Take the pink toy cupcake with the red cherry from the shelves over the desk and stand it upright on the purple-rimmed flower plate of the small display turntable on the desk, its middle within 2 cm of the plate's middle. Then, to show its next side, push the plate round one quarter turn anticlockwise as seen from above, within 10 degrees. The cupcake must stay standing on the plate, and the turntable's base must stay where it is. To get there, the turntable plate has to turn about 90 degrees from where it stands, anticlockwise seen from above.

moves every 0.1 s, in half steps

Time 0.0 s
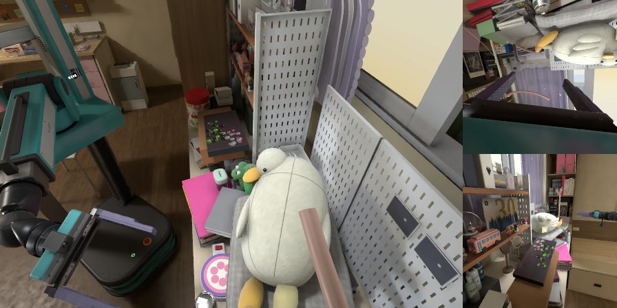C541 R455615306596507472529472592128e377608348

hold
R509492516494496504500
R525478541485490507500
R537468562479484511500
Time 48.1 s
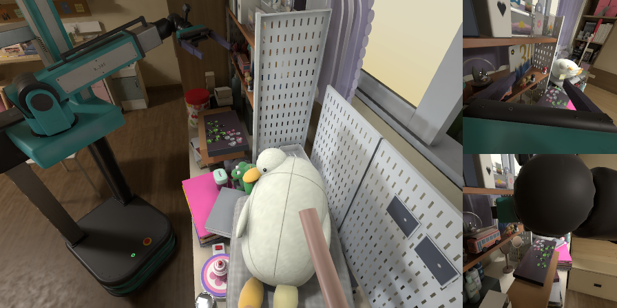C541 R486585498566521428427500432128e421574531

hold
hold
hold
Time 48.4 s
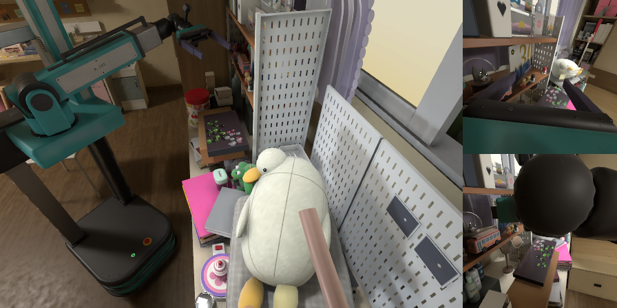C541 R486585498566521428427500432128e421574531

hold
hold
hold
hold
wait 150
done
